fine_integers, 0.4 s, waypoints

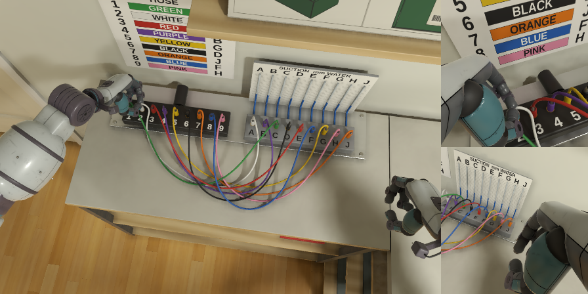R 706 -356 230, 0 26 -97, 100 1 1, 3, tips 24 41 133, 27 75 135, 8 55 94. L 943 322 73, 0 -37 -93, -100 -2 0, 0, tips 25 -48 133, 28 -65 135, 9 -54 80. Base. Camera 478 -9 1094, 34 6 -94, 16 -99 -1
70621,-35633,23037,-20713,-20969,-2797,306,2443,4143,13301,2662,7497,13523,832,5481,9365,94302,32178,7307,20313,-19954,3877,0,2489,-4810,13327,2778,-6529,13510,878,-5438,7962,0,0,0

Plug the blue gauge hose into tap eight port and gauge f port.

70793,-35586,22933,-20712,-20964,-2773,308,2441,4105,13297,2654,7495,13526,826,5478,9352,94294,32185,6682,20305,-19929,3769,0,2824,-7023,12033,3243,-4519,12138,878,-5607,7892,1,1,0
